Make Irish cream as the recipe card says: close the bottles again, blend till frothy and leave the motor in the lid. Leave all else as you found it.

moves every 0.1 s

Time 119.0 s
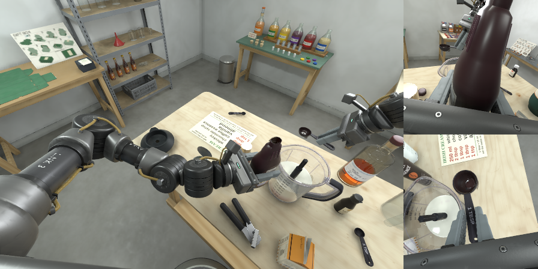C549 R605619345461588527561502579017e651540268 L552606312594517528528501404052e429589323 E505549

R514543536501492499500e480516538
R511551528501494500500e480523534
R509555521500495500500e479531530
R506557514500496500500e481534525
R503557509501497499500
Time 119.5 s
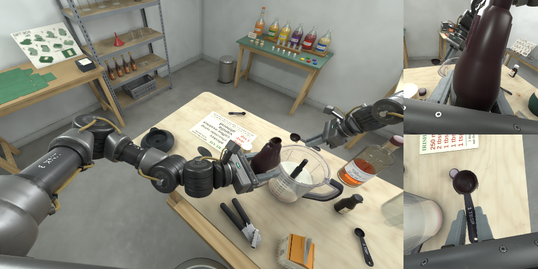C549 R611644358458588523551502586017e641552285 L552606312594517528528501404052e429589323 E505549

R500551504
R499543501500499500500
R499535499500500500500
R499529499
R499521499
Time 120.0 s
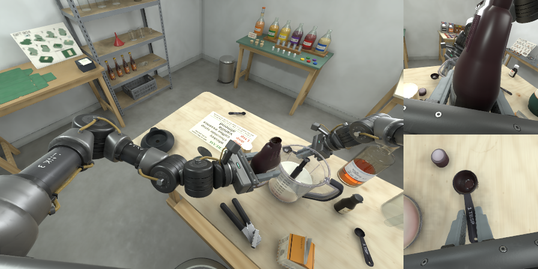C549 R612666360458588522550502587017e635567290 L552606312595517528528501404052e429589323 E505549

R499515499
R500508500
R499505500500500500529
hold
hold
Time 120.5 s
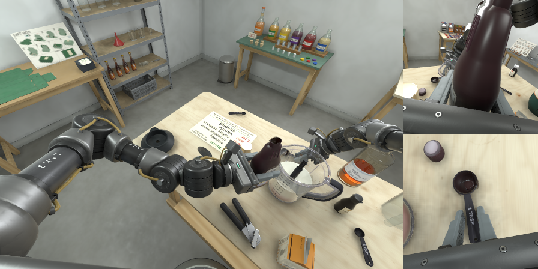C548 R612670360458588523550501587030e633570291 L552606312595517528528501404052e429589323 E505549

hold
hold
hold
hold
hold
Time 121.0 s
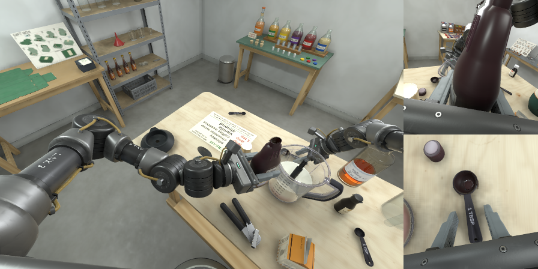C549 R612670360458588523550501587046e633570291 L552606312595517528528501404052e429589323 E505549

hold
hold
R501500500
hold
hold
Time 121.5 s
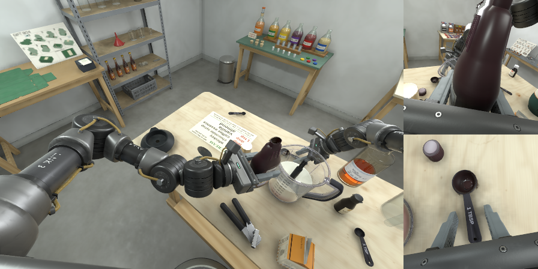C549 R612670360458588523550501587046e633570291 L552606312595517528528501404052e429589323 E505549

hold
R500498499
R500493499
R500486500
R499473500
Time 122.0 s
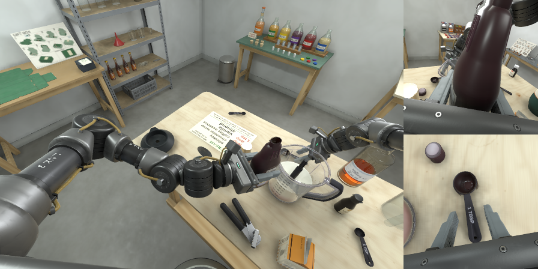C549 R612668360458588523550501587046e634568291 L552606312595517528528501404052e429589323 E505549

R499461500
R498451501498501499500
R494451503494503497503
R481461513489507493500
R468475522485510489506
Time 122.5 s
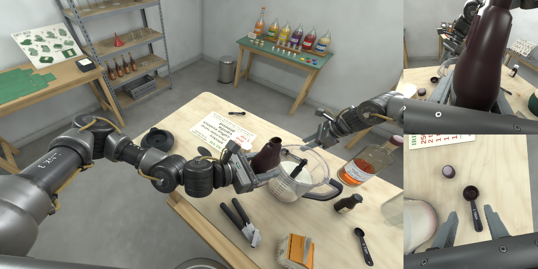C548 R609647362463591518554505584048e634553293 L552606312594517528528501404052e428589324 E505549

R457490529484512486500
R453499529486513484504
R450508520489512483500
R451513507492511484500
R460520489495509487500
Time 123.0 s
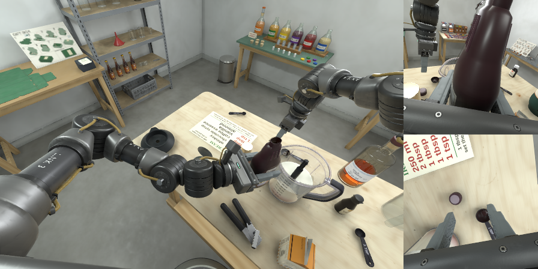C549 R587647372490600502572506569056e602552313 L552606312595517528528501404052e429589323 E505549

R471524478498507491500
R485524480499504495500
R494518489
R499510497500500499500
hold
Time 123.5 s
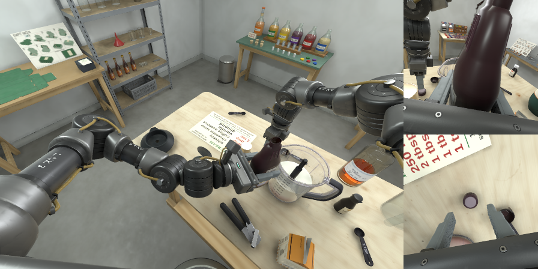C549 R578657366499600500577501564056e597557315 L552606312594517528528501404052e428589323 E505549

hold
hold
hold
hold
R500506500
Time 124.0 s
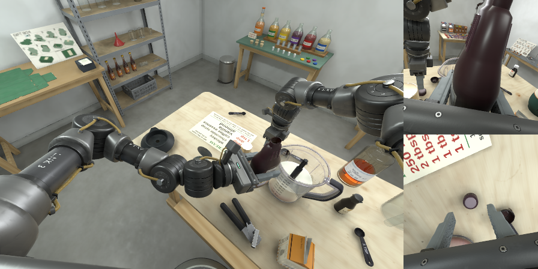C548 R578657366500600500577500564056e597557315 L552606312595517528528501404052e429589323 E505549

R500512499
R499522499
R499527499
R500527499
R500522500
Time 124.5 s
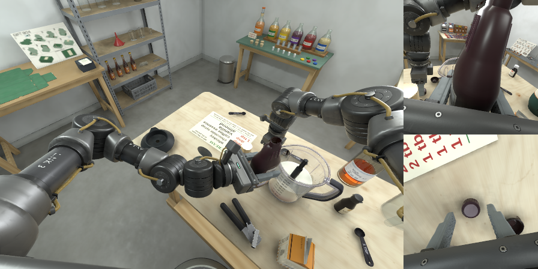C549 R578667366500600500577501564056e594565315 L552606312594517528528501404052e429589323 E505549

R500514500
R500509499
hold
hold
hold
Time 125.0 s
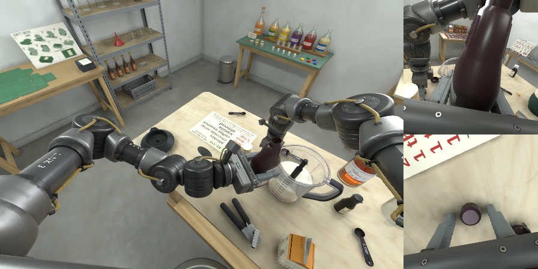C549 R579672366500600500577500564056e593568315 L552606312595517528528501404052e429589323 E505549

R499500500500500500492
hold
hold
R500499500
R500499500500500500492
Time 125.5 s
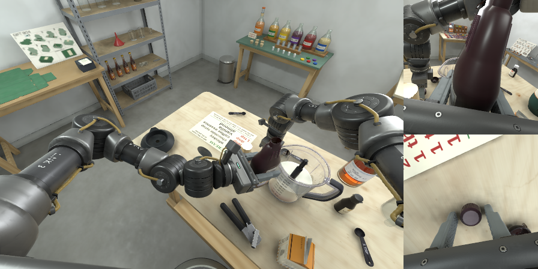C549 R578672366500600500577500564048e592568315 L552606312595517528528501404052e429589323 E505549

hold
R500499500500500500492
hold
R500500499500500500492
R500500499
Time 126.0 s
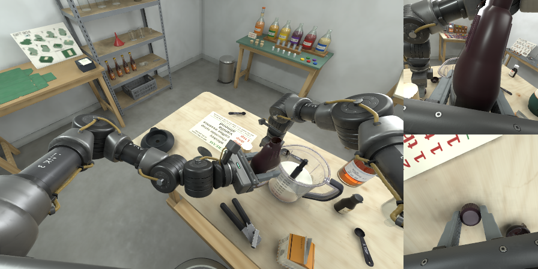C549 R578672366500600500577501564032e592568315 L552606312595517528528501404052e429589323 E505549

R500500499500500500492
hold
hold
hold
R500494500
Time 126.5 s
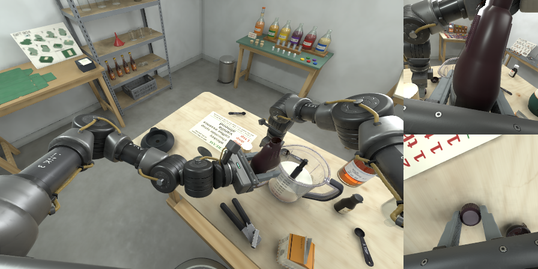C549 R578672366500600500577501564032e592568315 L552606312595517528528501404052e429589323 E505549

R499487500
R496476503500497501500
R492468505499493503500
R485457509499488505500
R478450511500484506500
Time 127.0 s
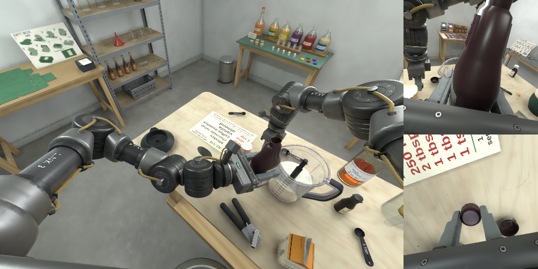C549 R575659368496600499571504571032e593559316 L552606312595517528528501404052e429589323 E505549

R477443506500481507500
R481440496500479507500
R487439486500477507500
R492441477501477507500e524451486
R495442471501476506500
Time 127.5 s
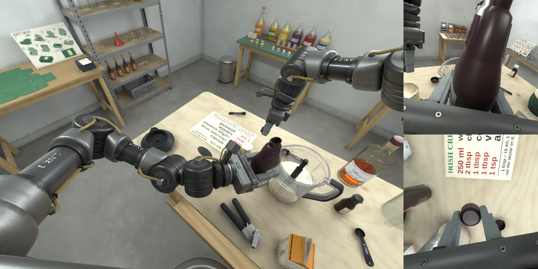C549 R567629365485599497539509592032e600537313 L552606312595517528528501404052e429589323 E505549

R496444466501476506500
R496447463501476505500
R496447461502476504500
R496449460503476503500
R495450459503475503500
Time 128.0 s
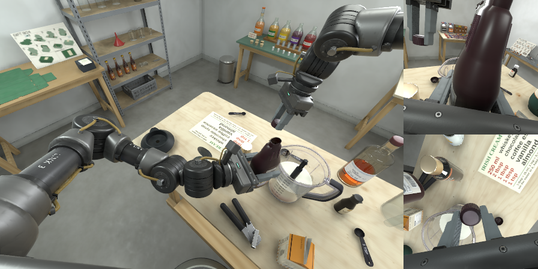C549 R565602347480598494497506600032e613516301 L552607312595517528528501404052e429589323 E505549

R492451458503474502500
R490452458503474501500
R487453459504473500500
R484453459504472499500
R480454460505470497500
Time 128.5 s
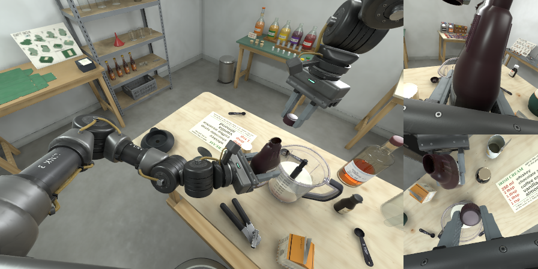C549 R559578326483598492452498588032e616499287 L552607312595517528528501404052e429589323 E505549

R476458462506468496500e481462477
R471466465506466494500
R468476470507465492500
R476493481505473493500
R486506492504482495500
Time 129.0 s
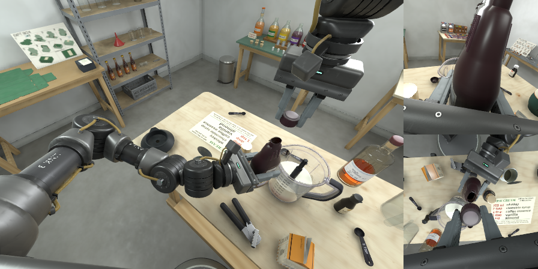C548 R547563311497600498413499549032e604482280 L552606312595517528528501404052e429589324 E505549

R496509499
R501504501500497500500
hold
hold
hold
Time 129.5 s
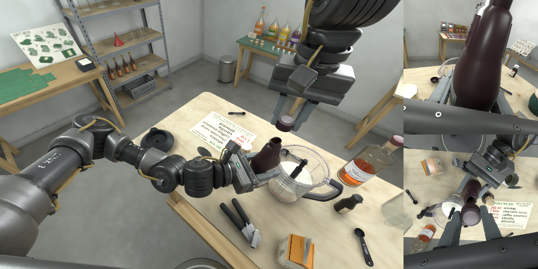C549 R545565310498600498409499542032e601483280 L552606312594517528528501404052e428589323 E505549

R498500499
hold
hold
hold
hold
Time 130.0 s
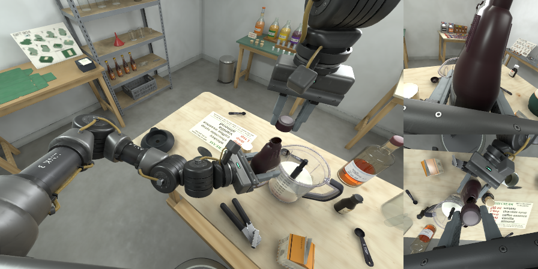C549 R545566310499600498409499542032e602483280 L552606312595517528528501404052e429589323 E505549

hold
hold
hold
hold
hold
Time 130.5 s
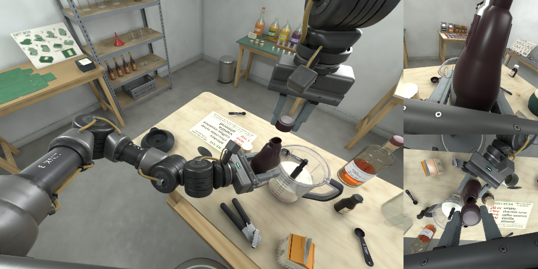C549 R545566310499600498409499542032e602483281 L552606312595517528528501404052e429589323 E505549

hold
hold
hold
hold
hold
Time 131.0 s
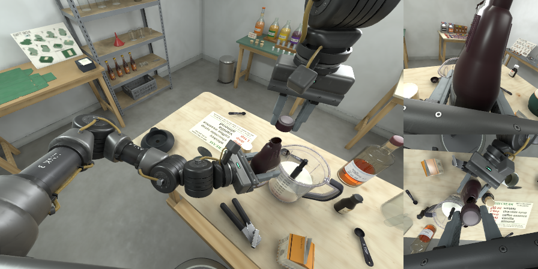C549 R545566310499600498409499542032e602483281 L552606312595517528528501404052e429589323 E505549

hold
hold
hold
hold
hold
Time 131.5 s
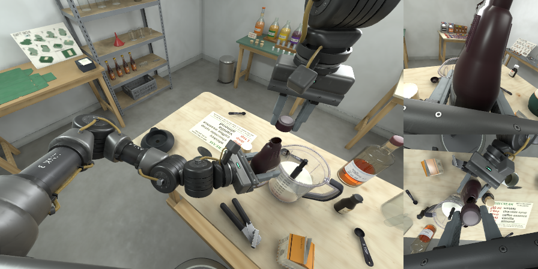C549 R545566310499600498409499542032e602483281 L552606312595517528528501404052e429589323 E505549

hold
R500504499501500500500
R500509499
R500516498501500499500
R500520498501500499500
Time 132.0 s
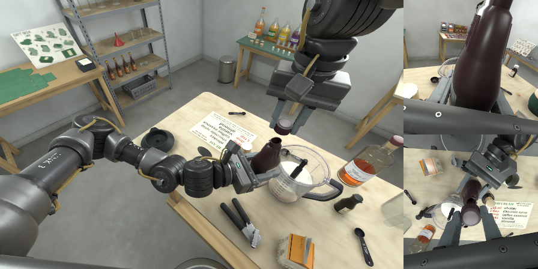C548 R546569310499600499409499542032e602484282 L552606312595517528528501404052e429589323 E505549

R500519498501500500500
R499514499
R500508499
R500504499
hold
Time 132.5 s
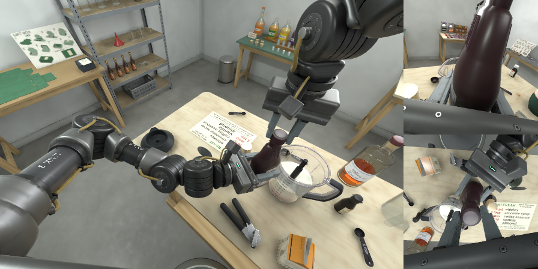C549 R546576310499600500409499542032e602487285 L552606312595517528528501404052e429589323 E505549

hold
hold
R500500500
hold
R499501500
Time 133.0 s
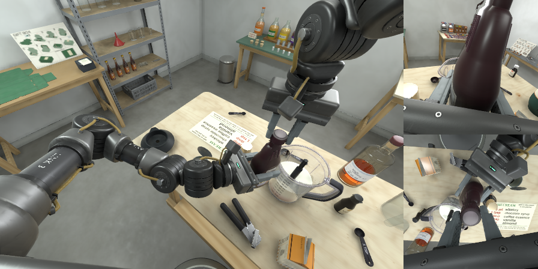C549 R546576310499600500409499542032e602487286 L552606312595517528528501404052e429589323 E505549

hold
R499503500
R499505500
R499506499
R500506499
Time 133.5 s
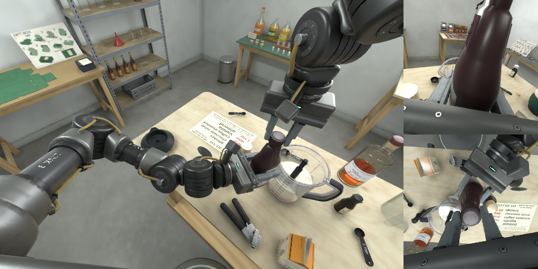C549 R545578310499600500409499542032e602488287 L552606312595517528528501404052e429589323 E505549

R500506500
R500506500e498500501
Re497499500
R499501499
R499501499
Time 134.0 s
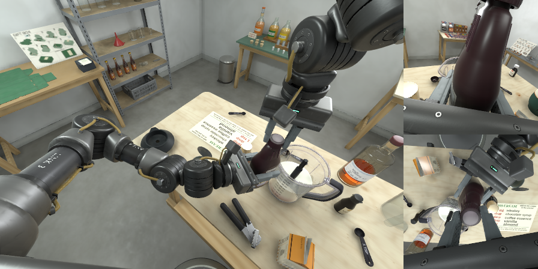C549 R545580310499600500409499542032e601488287 L552607312594517528528501404052e429589323 E505549

hold
hold
hold
R499502500500504500500
R499502500500511500500
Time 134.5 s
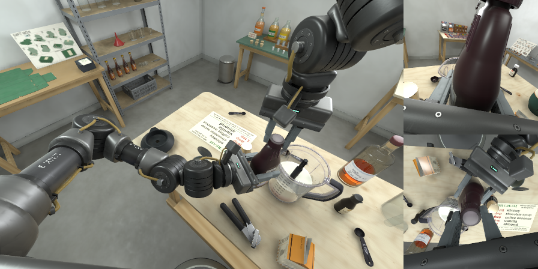C549 R545580310500600500410500544032e601488287 L552607312594517528528501404052e429589323 E505549

R499503499500525501500
R499503499500539501500
R500503500500548501500
R500502500500551501500e500502502
R499502500500553501500
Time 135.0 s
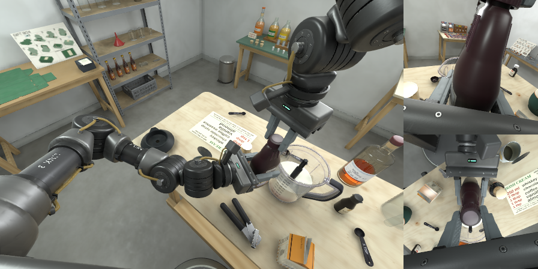C549 R545580310499600500456499590032e602490288 L552607312595517528528501404052e429589323 E505549

R499502499500553500500
R499503500500553501500e501504502
R499503500500553501500
R500503500500553501500
R500502500500553500500e501503503
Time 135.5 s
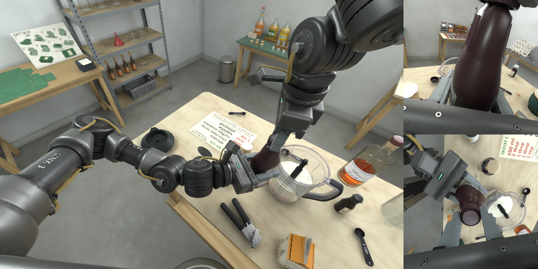C549 R545580310500600500544500590032e602490289 L552607312595517528528501404052e429589323 E505549

R500503500500553500500
R499503500500553500500e500502502
R499503500500553501500
R499502500500553501500
R500502500500553500500e501502502
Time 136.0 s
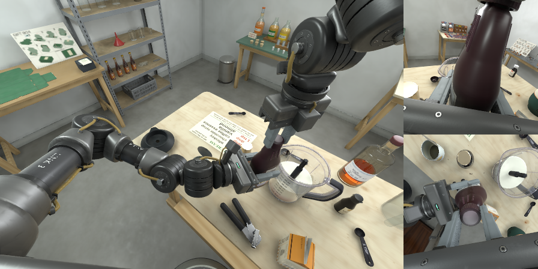C549 R545580310499600500598501520032e603491290 L552606312595517528528501404052e429589323 E505549

R500503500500553500500
R500503500500553500500
R499503500500553501500e501503502
R500503500500554501500
R500502500500553500500
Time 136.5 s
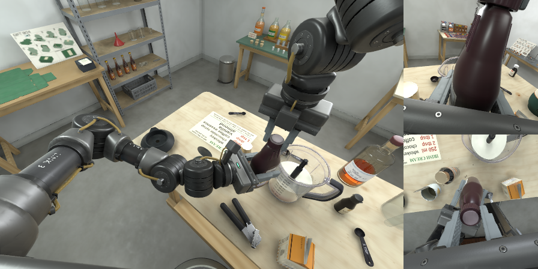C549 R545580310499600501575501434032e603492290 L552607312594517528528501404052e429589323 E505549

R500502500500553500500
R500503500500553500500e500502502
R500503500500554501500
R500503500500553501500
R500502500499551500500e500502503
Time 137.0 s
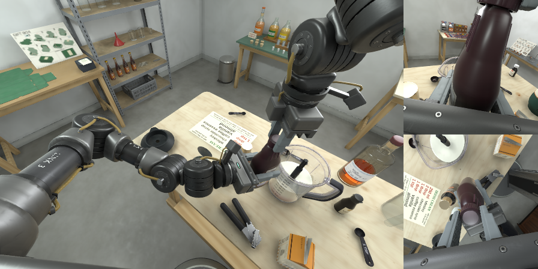C549 R545580310499600501492501400032e603493291 L552607312594517528528501404052e429589323 E505549

R500503500499547500500
R499503500500537500500
R499503500500526501500
R500502500500515501500
hold
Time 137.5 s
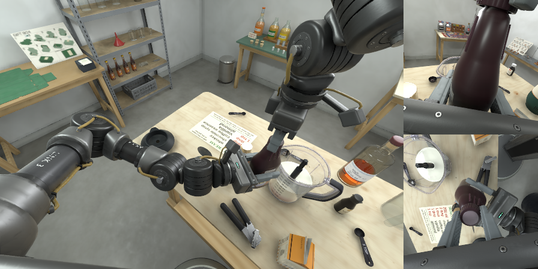C549 R545581310500600500444500417032e603494292 L552607312595517525526501403052e428588324 E505549

hold
hold
hold
hold
hold
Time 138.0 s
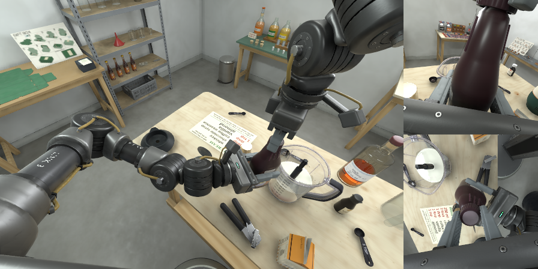C549 R545581310499600500443500418032e604494292 L552607312595517526526501403052e428588324 E505549

hold
hold
hold
hold
hold
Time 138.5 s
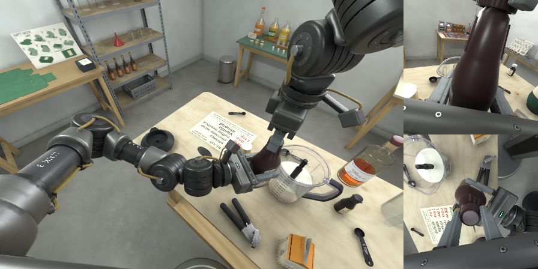C549 R545581310499600500443500418032e603494292 L552607312595517526526501403052e428588324 E505549

hold
hold
hold
hold
hold
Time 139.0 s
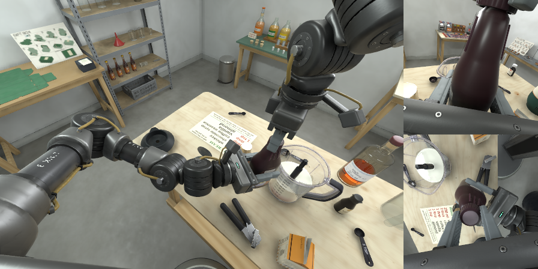C549 R545581310499600500443500418032e603494292 L552607312595517526526501404052e428588324 E505549

hold
hold
hold
hold
hold
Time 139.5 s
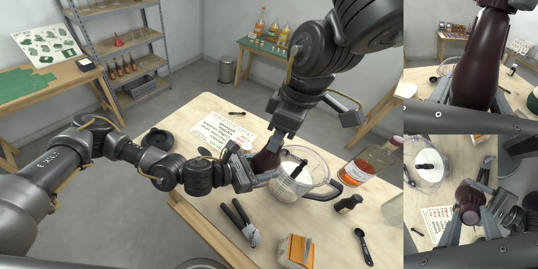C549 R545581310499600500443500418032e604494292 L552607312595517526526501404052e428588324 E505549

R499501500500506500500
R499501500500509500500
R500500500500511500500
R500500500500510500500
R501501500500508500500
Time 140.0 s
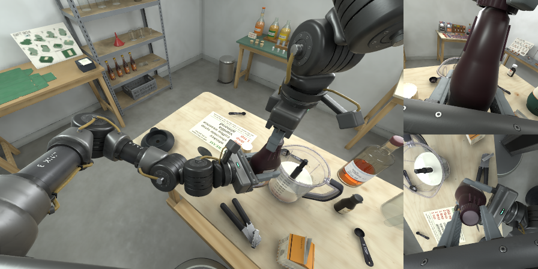C549 R545581310499600500435500424032e604494292 L552606312595517526526500403052e429588324 E505549

hold
hold
R500500500
hold
hold
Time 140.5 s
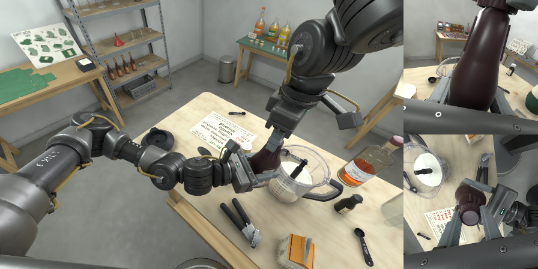C549 R545581310499600500434500425032e604494292 L552607312595517525525501403052e428588324 E505549

hold
hold
hold
hold
hold
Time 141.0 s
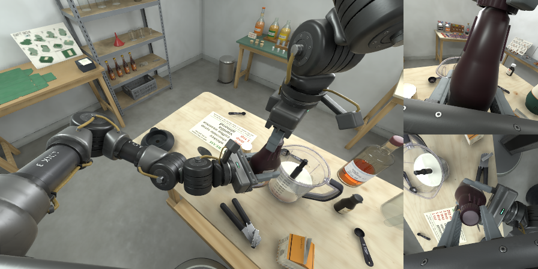C549 R545581310499600500434499425032e604494292 L552607312595517525525501403052e428588324 E505549

hold
hold
hold
hold
L500499501500496500534
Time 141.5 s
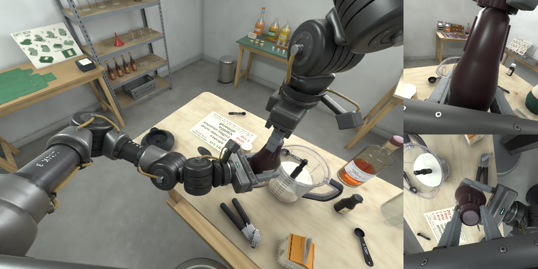C549 R545581310499600500434499425032e604494292 L552607312595517525525501403052e428588324 E505549

hold
hold
hold
hold
hold
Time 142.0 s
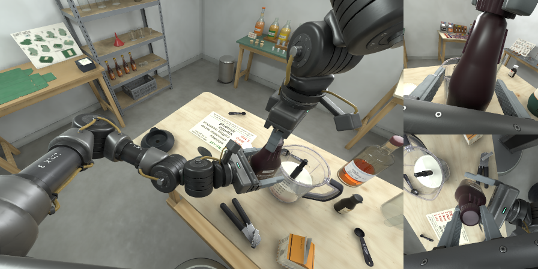C549 R545581310499600500432500427032e603495292 L552606312595517528528501404086e429589323 E505549

L496500499
L488498496
L476496492
L463493488
R499497499 L457492487e460499492
